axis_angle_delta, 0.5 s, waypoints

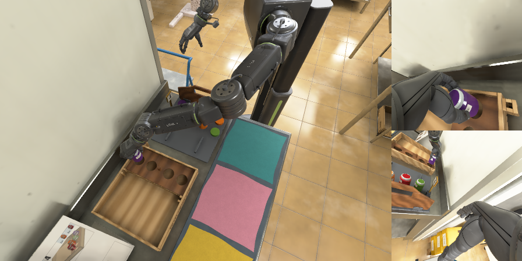R 378 -29 222, 0 0 -100, 92 39 0, 81, tips 13 -10 103, 18 89 104, 3 90 105, -11 90 102, -24 88 86. L 647 466 104, -1 0 -100, -96 -29 1, 38, tips 13 -10 105, 20 -61 105, 5 -61 105, -9 -36 47, -18 -35 43. Base. Camera 381 839 857, 0 -53 -85, -100 5 -3

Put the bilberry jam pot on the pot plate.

right position: 0.1 -0.1 -0.1; rotation: 0.03 -0.13 -0.99 0.5
left position: -0.1 0.1 -2.2; rotation: -0.60 0.80 0.01 1.0; gripper: 2.4; thumb: 0.1 -2.0 -0.3; index: -0.1 0.9 -0.2; middle: 0.0 0.8 -0.2; ring: 0.1 0.1 0.1; little: 0.1 0.1 0.0
base: 0.0 0.0 0.0
